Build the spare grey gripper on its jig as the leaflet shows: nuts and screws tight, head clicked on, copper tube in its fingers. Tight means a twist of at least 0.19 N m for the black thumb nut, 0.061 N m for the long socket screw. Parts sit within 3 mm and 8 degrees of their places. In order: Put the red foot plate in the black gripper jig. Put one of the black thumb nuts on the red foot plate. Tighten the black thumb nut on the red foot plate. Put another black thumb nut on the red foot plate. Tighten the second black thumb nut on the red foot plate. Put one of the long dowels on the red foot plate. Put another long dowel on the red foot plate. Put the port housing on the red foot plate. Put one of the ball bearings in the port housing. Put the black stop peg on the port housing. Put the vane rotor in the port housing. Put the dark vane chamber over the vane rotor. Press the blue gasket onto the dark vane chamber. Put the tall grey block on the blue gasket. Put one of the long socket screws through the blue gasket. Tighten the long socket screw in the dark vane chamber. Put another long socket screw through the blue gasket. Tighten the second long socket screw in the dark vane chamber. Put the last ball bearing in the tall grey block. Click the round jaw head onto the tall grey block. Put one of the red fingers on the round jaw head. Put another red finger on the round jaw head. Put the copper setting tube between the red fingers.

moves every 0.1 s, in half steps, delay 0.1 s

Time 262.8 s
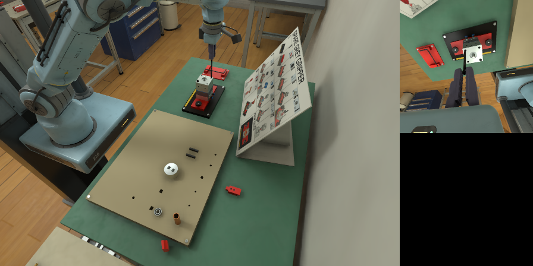C551 R508609429500600500461500408007e449538377

R500508500
R502506499
hold
R500500500
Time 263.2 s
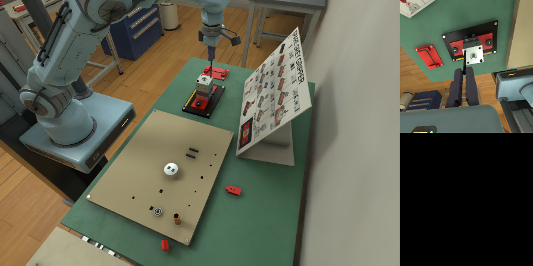C551 R508611430500600500461500408007e450539377

hold
R500502500
R500522500
R500542500
R500552500
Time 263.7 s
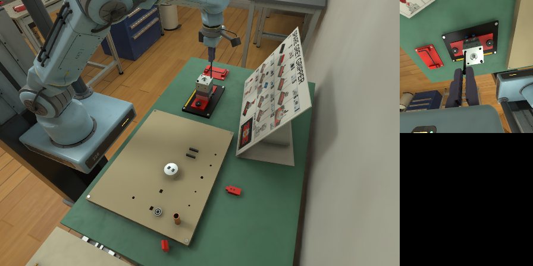C551 R508613430500600500461500408007e450539377

R500554500e521524494
R500554500e521524494
R500550500e518520497
R498538501e515516500
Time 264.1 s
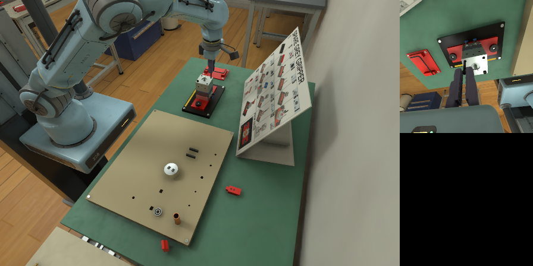C551 R508625430500600500461500408007e455544376

R500526500
R500514500
hold
hold
